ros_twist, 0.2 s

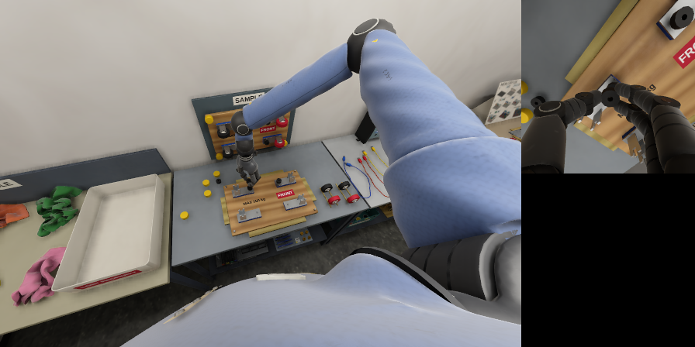R 671 -73 109, 1 0 -100, -76 -65 -1, 17, tips 0 -20 176, 15 19 178, -15 20 178. Camera 131 -22 865, 60 -13 -79, -22 -98 0

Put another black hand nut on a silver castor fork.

twist: {linear: {x: -0.118, y: -0.007, z: 0.003}, angular: {x: -0.02, y: 0.00, z: 1.30}}
gripper: {position: 0.002}
thumb: {thumb_x: 0.000, thumb_y: 0.000, thumb_z: 0.000}
index: {index_x: 0.000, index_y: 0.000, index_z: 0.000}
middle: {middle_x: 0.000, middle_y: 0.000, middle_z: 0.000}
